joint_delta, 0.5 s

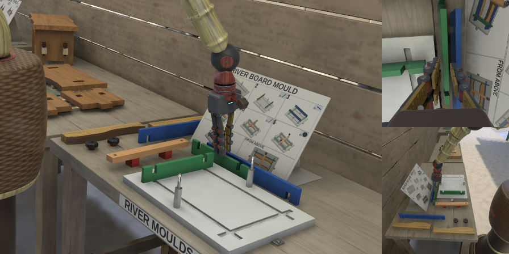R joints 32 42 39 64 8 28 -125, 630 -346 916, 15 -1 -99, 99 -7 15, 18. Torso joints 418. Base. Camera -473 -1311 1464, 67 67 -32, 73 -67 10

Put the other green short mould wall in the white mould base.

R500511502495502492497500 B500500500
